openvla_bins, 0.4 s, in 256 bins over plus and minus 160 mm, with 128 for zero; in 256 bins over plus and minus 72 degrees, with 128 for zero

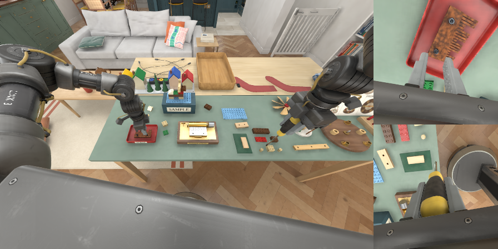R 361 11 447, 0 58 82, 12 81 -58, 29. L -239 33 707, 0 59 81, -23 -79 57, 26. Base. Head 10 54. Camera 666, 0 -58 -81

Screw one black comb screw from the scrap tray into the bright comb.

128 128 128 128 128 128 0 129 141 147 128 128 128 61 128 128 128 128 128
